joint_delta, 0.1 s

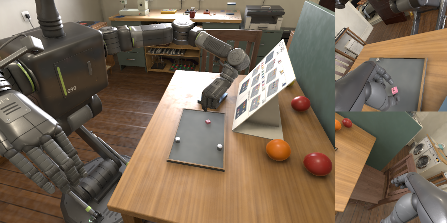R joints 103 73 -56 127 -96 98 -128, 410 -294 289, 0 0 -100, 100 0 0, 96, tips 15 -12 123, 21 106 124, 4 106 125, -13 107 122, -28 104 102. L joints 100 48 -102 71 131 -88 -103, 504 282 68, -1 0 -100, 51 86 0, 13, tips 15 -27 124, 15 -66 125, 6 -44 74, -10 -40 66, -22 -39 59. Torso joints 190. Camera 704 -387 560, -42 68 -60, 87 50 -4

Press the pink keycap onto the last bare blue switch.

R500500500501501500501500 L474445509463491493467500t500499500i500500500m500500500r500500500l500500500
